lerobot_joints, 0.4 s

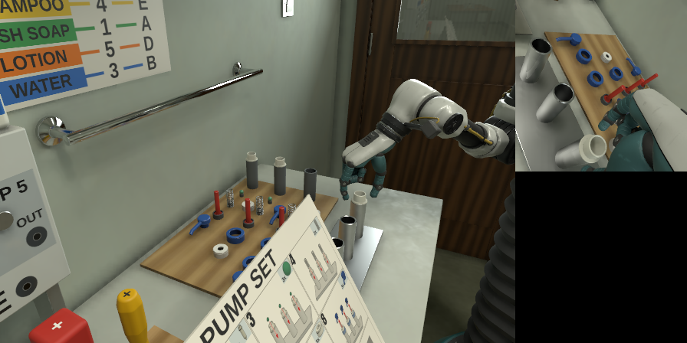R joints -3 9 122 -5 -84 24, 402 -297 126, -1 1 -100, 93 -36 -1, 30, tips 15 16 125, 15 78 126, 7 43 70, -10 40 61, -21 39 55. Torso joints 374. Base. Camera 913 222 515, -41 -81 -43, -89 46 -3
{"j1.pos": -3.4, "j2.pos": 9.0, "j3.pos": 121.9, "j4.pos": -5.3, "j5.pos": -83.5, "j6.pos": 23.8, "grip.pos": 31, "thumb_x.pos": 15.0, "thumb_y.pos": 15.6, "thumb_z.pos": 124.6, "index_x.pos": 14.9, "index_y.pos": 77.9, "index_z.pos": 125.7, "middle_x.pos": 6.6, "middle_y.pos": 43.1, "middle_z.pos": 69.9, "ring_x.pos": -10.1, "ring_y.pos": 40.2, "ring_z.pos": 61.2, "little_x.pos": -21.4, "little_y.pos": 38.8, "little_z.pos": 55.3, "t1.pos": 374.0, "forward.pos": 0.0, "left.pos": 0.0, "turn_left.pos": 0.0}

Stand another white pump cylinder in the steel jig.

{"j1.pos": -2.9, "j2.pos": 9.8, "j3.pos": 122.6, "j4.pos": -5.2, "j5.pos": -84.5, "j6.pos": 23.9, "grip.pos": 31, "thumb_x.pos": 15.1, "thumb_y.pos": 15.4, "thumb_z.pos": 124.7, "index_x.pos": 14.9, "index_y.pos": 77.9, "index_z.pos": 125.7, "middle_x.pos": 6.6, "middle_y.pos": 43.6, "middle_z.pos": 73.7, "ring_x.pos": -9.9, "ring_y.pos": 39.9, "ring_z.pos": 64.2, "little_x.pos": -21.4, "little_y.pos": 38.8, "little_z.pos": 57.3, "t1.pos": 374.0, "forward.pos": 0.0, "left.pos": 0.0, "turn_left.pos": 0.0}
